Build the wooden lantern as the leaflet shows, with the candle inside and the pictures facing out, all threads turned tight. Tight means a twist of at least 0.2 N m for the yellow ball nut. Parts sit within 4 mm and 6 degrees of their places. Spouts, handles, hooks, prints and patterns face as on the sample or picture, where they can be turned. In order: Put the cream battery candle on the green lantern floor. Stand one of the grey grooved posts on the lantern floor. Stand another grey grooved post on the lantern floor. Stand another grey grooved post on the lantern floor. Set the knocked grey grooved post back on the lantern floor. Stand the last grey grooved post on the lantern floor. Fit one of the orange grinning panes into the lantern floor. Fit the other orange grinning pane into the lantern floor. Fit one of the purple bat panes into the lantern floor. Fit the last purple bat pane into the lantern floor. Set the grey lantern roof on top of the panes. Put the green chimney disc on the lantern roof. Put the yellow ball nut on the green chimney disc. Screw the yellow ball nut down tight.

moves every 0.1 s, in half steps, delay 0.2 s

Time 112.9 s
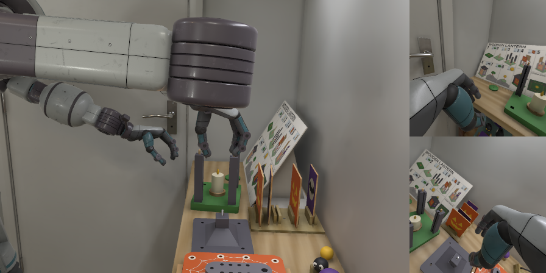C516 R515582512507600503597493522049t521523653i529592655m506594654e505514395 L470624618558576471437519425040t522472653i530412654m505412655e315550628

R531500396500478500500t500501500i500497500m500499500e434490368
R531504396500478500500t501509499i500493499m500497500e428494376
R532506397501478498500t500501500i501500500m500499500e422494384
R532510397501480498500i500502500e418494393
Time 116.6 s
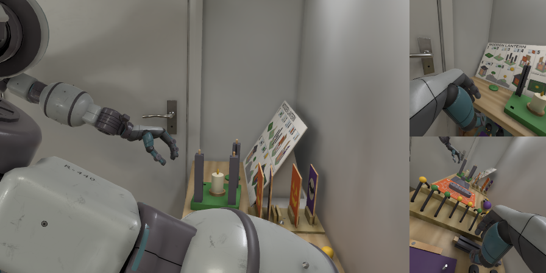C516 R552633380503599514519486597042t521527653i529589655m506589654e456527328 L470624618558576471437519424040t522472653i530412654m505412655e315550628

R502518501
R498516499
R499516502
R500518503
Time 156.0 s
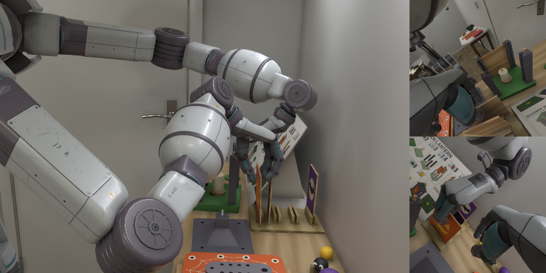C516 R541598512513599492595490529018t521539653i530577655m506577655e477588405 L543606543504600500600496496015t522460653i530424655m506424655e475522588

L501502498t500497500i500504500m500504500
L504502498t500495500i500505500m500506500
L506500499i500505500m500506500
L507500500t500501500i500506500m500506500
Li500505500m500506500
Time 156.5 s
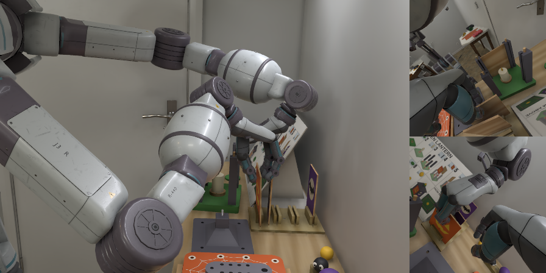C516 R540598512513599492595490529018t521539653i530577655m506577655e477588405 L543606543504600500600496496008t522457653i530428655m506429655e475522587

L503500500t499500500m500502500
Lt500494499i500502499m500501499
Lt500499500i500502500m500502499
Lt500499500i500502500
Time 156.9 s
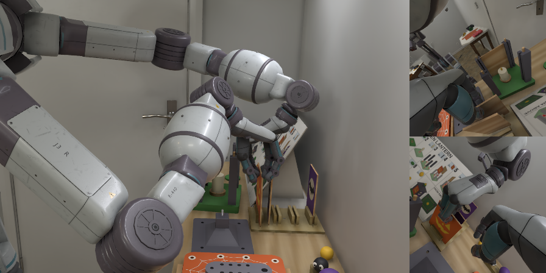C516 R540598512513599492595490529018t521539653i530577655m506577655e477588405 L544606543503600500600497496004t521458653i530434655m506434655e475523586

Lt501493498i500506498m500504499
Lt501485496i500510496m500505498
Lt502482494i500510495m500505497
Lt502482494i499511496m501506497
hold
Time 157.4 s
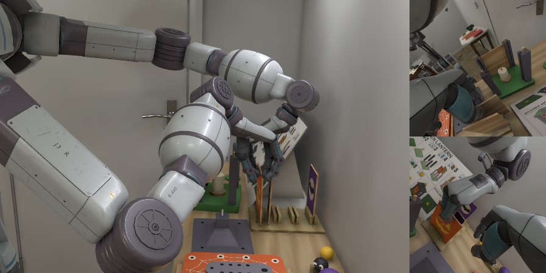C516 R540598512513599492595490529018t521539653i530577655m506577655e477588405 L544606543504600500600496496000t521456653i530436654m506435655e475523586

R500500497 L502496501
R503500480500496503500 L500476500
R507500458502490507500 L500456500e500472507
R515498434506484509500 L501444498500496500500e500468507
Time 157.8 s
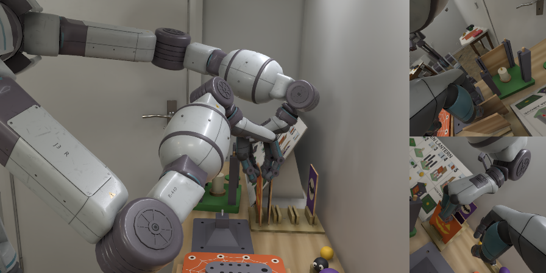C516 R540598512513599492595490529018t521539653i530577655m506577655e477588405 L544606543503600500600497496000t521455653i529436655m506435654e476522586

R517500418506480512500 L500446497499492502500e499474504
R518500413506478512500 L496456489499480504500e499486504
R516500419506480512500 L495460484500468507500e499492504
R512502437504484511500 L489468482498462509500e498498506
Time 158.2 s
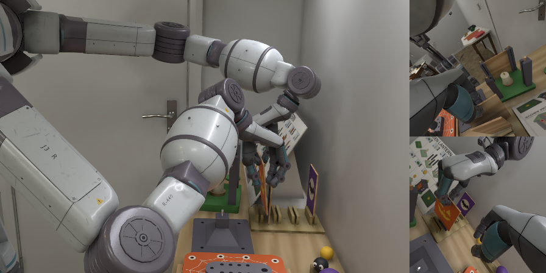C516 R543598500507600496592495538018t521539653i530577655m506577655e475585391 L544596543503600500600497499000t521455653i529436655m506435654e475517588

R511500456504490508500 L487470480497462510500e493500512
R507496478502494504500 L483466480497462508500e488498519
L478474479497462508500e485502526
R500498500 L476472479494462508500e479500534
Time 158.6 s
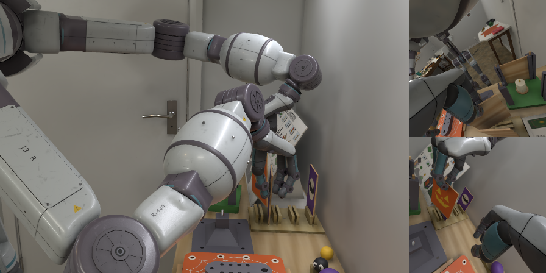C516 R545598486501600500587499549018t521539653i530577655m506577655e471582377 L542588539498600500597502524000t521455653i529436655m506435654e474515589

L474472481494462508500e476500539
L471474486494462508500e469500544
L468474489494462508500e464500551
L466476492492462507500e458500556
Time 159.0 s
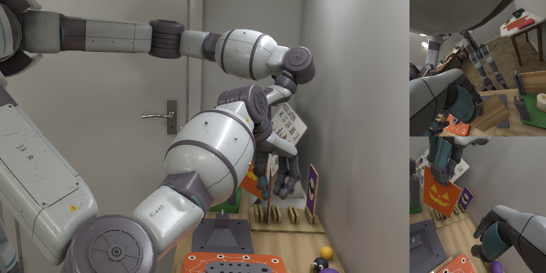C516 R545598485500600500587500550018t521539653i530577655m506577655e471581376 L536582533492600496585508553000t521455653i529436655m506435654e469515598

L464478495492462507500e453502560
L463476500492462504500e446500562
L464476505492462504500e439500564
L462478511491460506500e435502564
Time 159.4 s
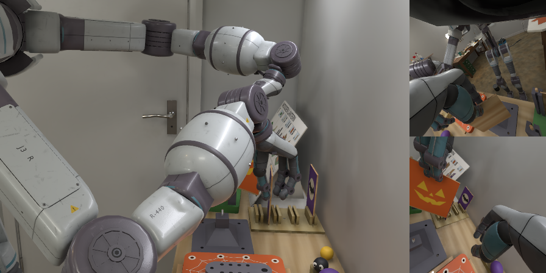C516 R545598485500600500587500550018t521539653i530577655m506577655e471581376 L530577531490599491569514571000t521455653i529436655m506435654e462515607

L462480514491460506500e429502564
L462480517490462503500e425500564
L464482521490462503500e423500562
L465480526490462503500e418498559
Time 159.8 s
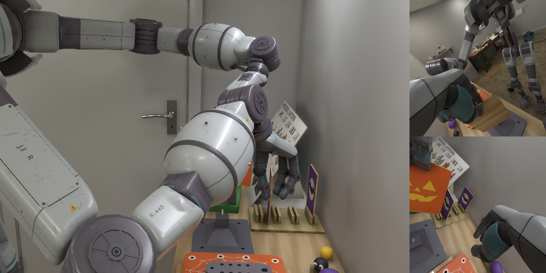C516 R545598485500600500587500550018t521539653i530577655m506577655e471581376 L521572533490598483542520588000t521455653i529436655m506435654e445514623

L467478528492462501500
L468478529491462498500
L469484532490462500500
L472484534490462500500
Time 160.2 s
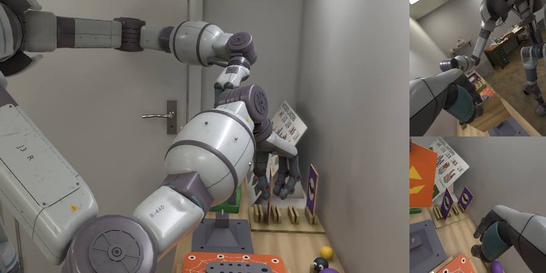C516 R546598485500600500587500550018t521539653i530577655m506577655e471581376 L515568537494597476519525595000t521455653i529436655m506435654e433514632

L475480536490462500500
R501500498 L475482536491462498500e412488534
L477482538491462498500
L480482537491462498500
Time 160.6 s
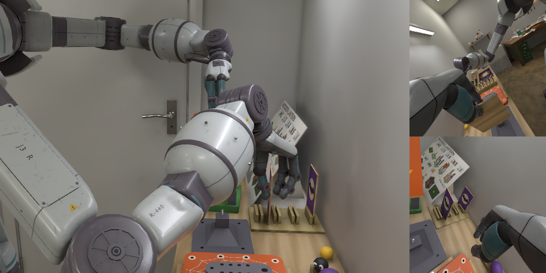C516 R545598485500600500587500550018t521539653i530577655m506577655e471581376 L509564544502595470492531595000t521455653i529436655m506435654e414514641

L481480538492462497500
L484482538492462497500
L487482540492462497500
L490484540494462495500
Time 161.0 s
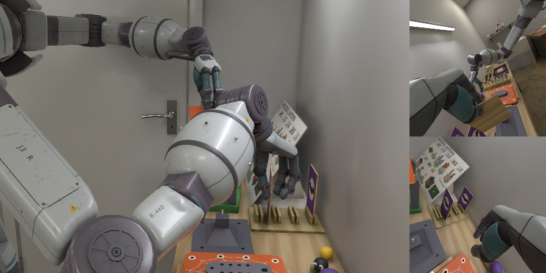C516 R545598485500600500587500550018t521539653i530577655m506577655e471581376 L505560551512593466466536587000t521455653i529436655m506435654e395512647

L490482540494462495500
L491484538495464494500
L494486541495462494500
L497488540495462494500
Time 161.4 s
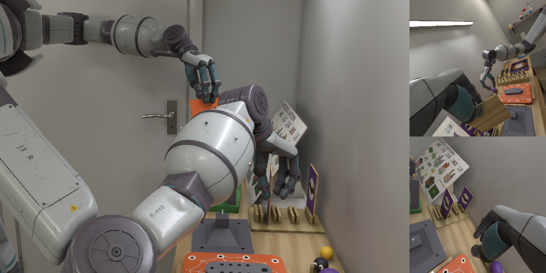C516 R545598485500600500587500550018t521539653i530577655m506577655e471581376 L504557560524591467445541573000t521455653i529436655m506435654e378511650

L501488538495462494500
L504492535496466492500
L504496531496468492500
L507504528496470495500
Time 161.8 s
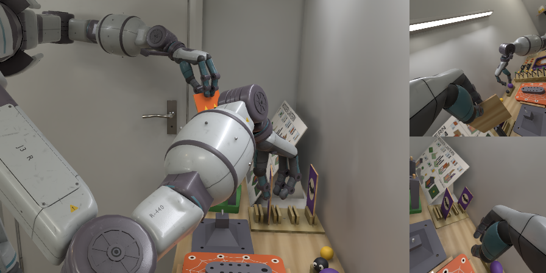C516 R545598485500600500587500550018t521539653i530577655m506577655e471581376 L504554569537589472429546553000t521455653i529436655m506435654e365510650

L508510523498474496500t501484495i500512495
L508514519499476494500
L506518515499474494500
L504522511499474494500
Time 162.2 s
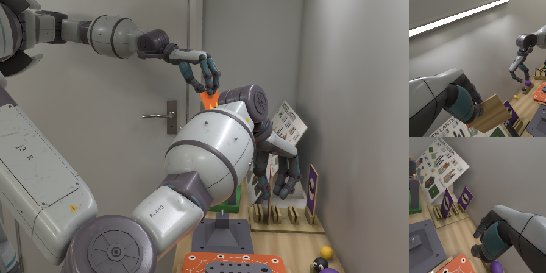C516 R545598485500600500587500550018t521539653i530577655m506577655e471581376 L505554575545587479421550536000t521455653i529436655m506435654e360510649

L502524507499476494500
L502526504499478494500
L503528500501480496500
L503530500500484497500
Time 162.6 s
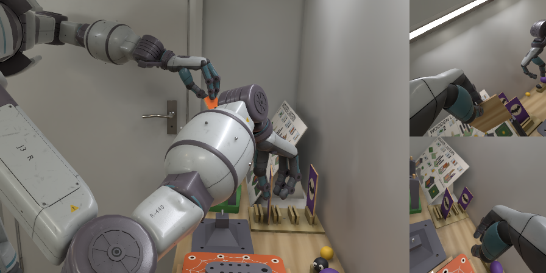C516 R545598485500600500587500550018t521539653i530577655m506577655e471581376 L507559577552585487418553521000t521455653i530436654m506435655e360511649

L501520498500490497500
L500508500
hold
hold
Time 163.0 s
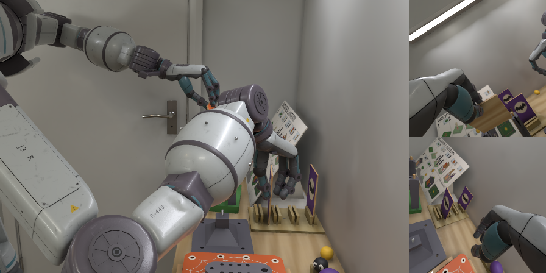C516 R546598485500600500587500550018t521539653i530577655m506577655e471581376 L507564578555583492418556511000t521455653i530436654m506435655e362512649

hold
hold
hold
L507510500498500496500
L514518501498500493500
